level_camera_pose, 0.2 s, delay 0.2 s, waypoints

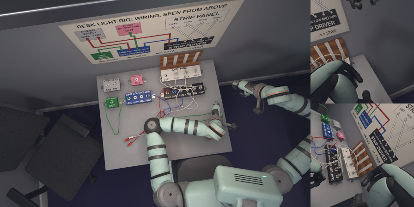R 376 895 212, 0 100 0, -69 0 72, 11, tips 15 23 91, 15 56 92, 5 37 62. L 331 1028 140, 49 86 12, 24 0 -97, 11, tips 14 -23 90, 14 -56 91, 6 -37 63. Base. Camera 1150, -2 99 17, 100 2 0
R594724303500600500431500572011t500500500i500500500m500500500 L583757285549586512524500403011t500500500i500500500m500500500 B500500500

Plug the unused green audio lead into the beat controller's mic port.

R594724303500600500430500571012m500500499 L583777285549586512524500403012m500500499
